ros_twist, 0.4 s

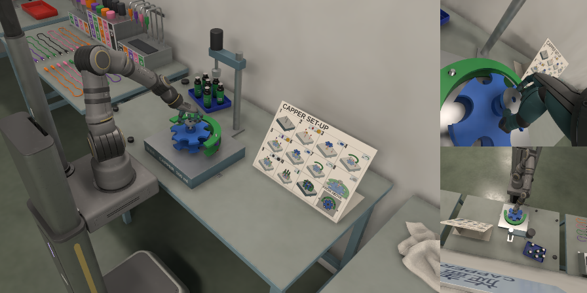R 447 48 170, 0 0 -100, 76 -65 0, 27, tips 14 13 91, 13 66 91, 5 37 53. Base. Camera -339 -947 1082, 54 56 -63, 73 -69 1

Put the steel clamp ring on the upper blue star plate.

twist: {linear: {x: 0.000, y: 0.001, z: -0.044}, angular: {x: 0.00, y: 0.00, z: 0.00}}
gripper: {position: 0.012}
thumb: {thumb_x: 0.001, thumb_y: -0.016, thumb_z: 0.005}
index: {index_x: 0.000, index_y: 0.017, index_z: 0.005}
middle: {middle_x: 0.000, middle_y: 0.000, middle_z: 0.000}
cmd_vel: {linear: {x: 0.000, y: 0.000}, angular: {z: 0.000}}
